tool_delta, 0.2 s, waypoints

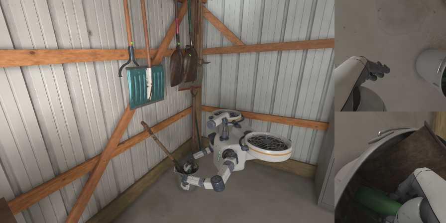R 190 1316 1662, 33 87 37, -89 42 -18, 4, tips 16 31 124, 20 54 127, 4 46 121, -12 47 122, -28 52 110. L 124 1060 1221, 48 36 80, 50 -86 8, 96, tips 15 12 123, 21 -106 124, 4 -106 125, -13 -107 122, -28 -104 102. Camera 1533, -2 31 95, 100 5 0

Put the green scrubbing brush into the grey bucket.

R501505510500499498496t498534485i499476489m500500500l501495498
